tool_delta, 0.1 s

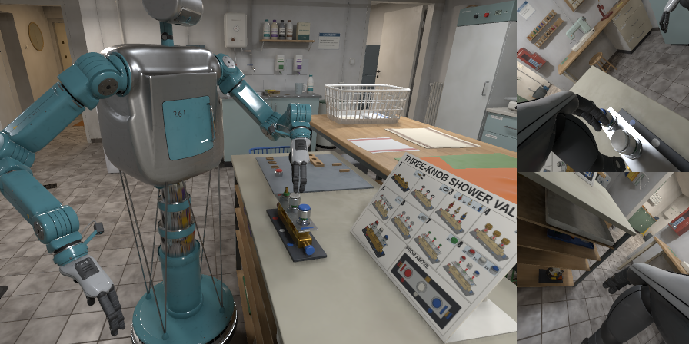R -337 539 525, 0 100 0, 80 0 -60, 96, tips 15 -12 123, 21 106 124, 4 106 125. L 120 371 866, 1 100 0, -5 0 100, 53, tips 15 -13 124, 24 -80 125, 6 -81 125. Base. Camera 1337, 0 36 93, 100 -1 0

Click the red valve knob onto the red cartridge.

R500500500 L480534498500501502501t500500500i500500500m500499500 B500500500
